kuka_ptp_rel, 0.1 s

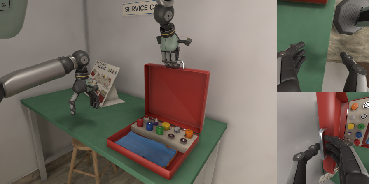R joints 95 14 -103 76 -61 -21 -36, 732 -31 370, 56 5 -83, -82 -8 -56, 9, tips 0 -14 145, 23 12 147, 0 12 146, -23 12 147. L joints -6 -6 10 112 -18 -106 11, 417 254 144, 0 0 -100, -100 -8 0, 99, tips 0 59 145, 23 -57 147, 0 -58 147, -23 -58 147. Torso joints 923. Base. Camera 20 -442 481, 71 63 -31, 67 -74 2

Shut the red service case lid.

R: PTP_REL {A1 -0.08, A2 1.27, A3 0.21, A4 3.86, A5 -0.95, A6 -1.81, A7 2.31}
R: GRIP(7.7)
L: GRIP(99.3)
